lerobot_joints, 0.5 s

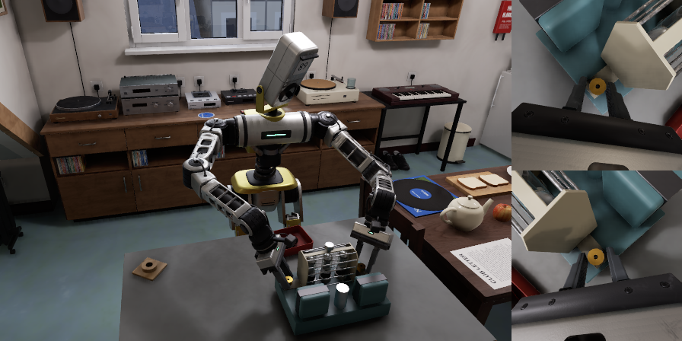R joints 86 23 -92 54 -74 60 -36, 636 -100 78, 24 44 -87, 88 -47 0, 33. L joints 64 26 -51 68 -113 76 -18, 625 138 76, 34 -36 -87, -74 -67 -1, 33. Torso joints 411. Base. Camera 1403 -371 856, -86 20 -47, 21 98 1
{"right_j1.pos": 86.0, "right_j2.pos": 23.3, "right_j3.pos": -91.9, "right_j4.pos": 54.1, "right_j5.pos": -73.7, "right_j6.pos": 59.9, "right_j7.pos": -36.3, "right_grip.pos": 30, "left_j1.pos": 64.4, "left_j2.pos": 26.2, "left_j3.pos": -50.9, "left_j4.pos": 68.3, "left_j5.pos": -113.3, "left_j6.pos": 75.9, "left_j7.pos": -18.3, "left_grip.pos": 30, "t1.pos": 410.5, "forward.pos": 0.0, "left.pos": 0.0, "turn_left.pos": 0.0}

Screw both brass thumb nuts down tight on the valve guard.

{"right_j1.pos": 84.5, "right_j2.pos": 15.5, "right_j3.pos": -87.1, "right_j4.pos": 35.6, "right_j5.pos": -67.4, "right_j6.pos": 72.2, "right_j7.pos": -64.8, "right_grip.pos": 0, "left_j1.pos": 62.6, "left_j2.pos": 26.4, "left_j3.pos": -51.8, "left_j4.pos": 75.4, "left_j5.pos": -124.4, "left_j6.pos": 76.1, "left_j7.pos": 6.1, "left_grip.pos": 0, "t1.pos": 410.6, "forward.pos": 0.0, "left.pos": 0.0, "turn_left.pos": 0.0}
